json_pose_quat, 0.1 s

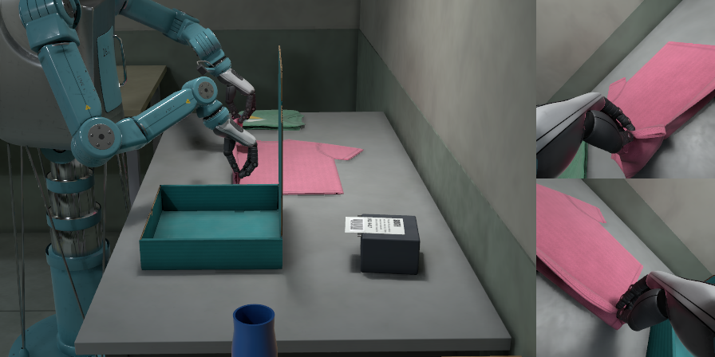R 459 -167 54, -9 0 -100, 100 0 -9, 0, tips 16 44 122, 23 55 124, 5 55 124. L 451 124 108, -9 0 -100, -100 0 9, 0, tips 12 -44 122, 21 -54 125, 2 -55 124. Base. Camera 528 -1893 681, 0 94 -35, 100 0 -1
{"right": {"position": [0.459, -0.167, 0.054], "rotation": [0.029, -0.707, -0.706, 0.032], "gripper": 0.000, "thumb": [0.016, 0.044, 0.122], "index": [0.023, 0.055, 0.124], "middle": [0.005, 0.055, 0.124]}, "left": {"position": [0.451, 0.124, 0.108], "rotation": [0.032, 0.706, -0.707, -0.030], "gripper": 0.000, "thumb": [0.012, -0.044, 0.122], "index": [0.021, -0.054, 0.125], "middle": [0.002, -0.055, 0.124]}, "base": [0.000, 0.000, 0.000]}

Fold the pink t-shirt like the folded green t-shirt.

{"right": {"position": [0.460, -0.167, 0.054], "rotation": [0.033, -0.706, -0.706, 0.036], "thumb": [0.020, 0.074, 0.105], "index": [0.019, 0.034, 0.113], "middle": [0.005, 0.045, 0.119]}, "left": {"position": [0.455, 0.124, 0.107], "rotation": [0.031, 0.703, -0.710, -0.035], "thumb": [0.019, -0.074, 0.105], "index": [0.019, -0.031, 0.114], "middle": [0.004, -0.043, 0.119]}}
